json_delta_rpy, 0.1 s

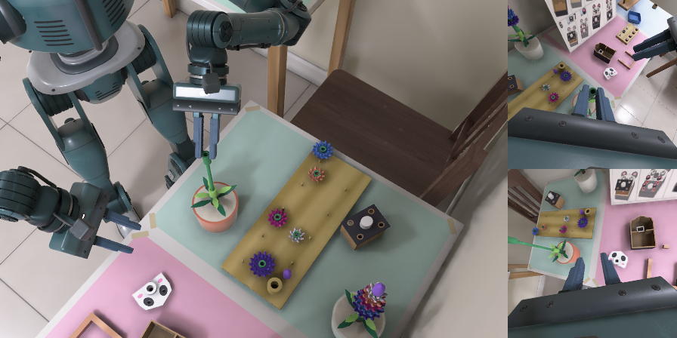R 549 -142 225, 34 51 -79, 63 -75 -21, 30. L 503 48 268, 53 -44 -72, -64 -77 -1, 14. Camera 942 -131 1041, -41 26 -88, 56 83 -2

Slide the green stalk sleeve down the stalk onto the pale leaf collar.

{"left": {"position": {"x": 0.6, "y": -0.5, "z": -15.5}, "grip": 0.10}}
